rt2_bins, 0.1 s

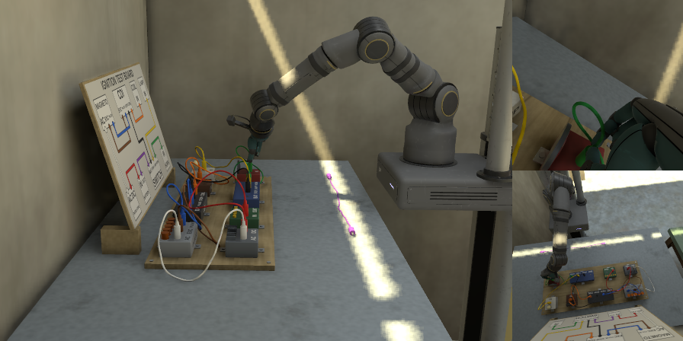R 534 -79 72, 22 -4 -97, -18 -98 0, 0, tips 15 30 90, 16 45 92, 5 38 53. Base. Camera 505 1514 470, 1 -97 -26, -100 -1 1

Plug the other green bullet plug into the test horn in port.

0 128 128 130 128 128 128 240 127 120 131 127 136 131 128 128 130 128 128 128
